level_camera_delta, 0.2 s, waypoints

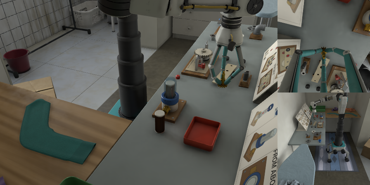R 276 499 790, 0 100 0, -74 1 67, 10, tips 0 -12 198, 10 5 198, -10 5 199. Base. Camera 1377, -3 56 83, 100 5 0

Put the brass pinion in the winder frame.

R487479561500506500490t500513496i482490493m518490492 B500500500
